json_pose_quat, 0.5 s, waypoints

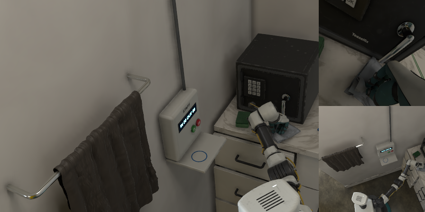R 406 -807 926, 7 1 -100, -15 -99 -2, 0, tips 15 41 123, 22 53 127, 3 50 124, -13 47 121, -28 49 110. Camera -187 652 2286, 54 -60 -60, -80 -58 -13
{"arm": {"position": [0.406, -0.807, 0.926], "rotation": [0.007, -0.996, 0.076, -0.035], "gripper": 0.000, "thumb": [0.015, 0.041, 0.123], "index": [0.022, 0.053, 0.127], "middle": [0.003, 0.050, 0.124], "ring": [-0.013, 0.047, 0.121], "little": [-0.028, 0.049, 0.110]}}

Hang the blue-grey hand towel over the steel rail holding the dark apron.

{"arm": {"position": [0.407, -0.796, 1.003], "rotation": [-0.011, -0.998, 0.046, -0.049], "thumb": [0.021, 0.079, 0.101], "index": [0.018, 0.025, 0.112], "middle": [0.005, 0.042, 0.119], "little": [-0.027, 0.049, 0.110]}}
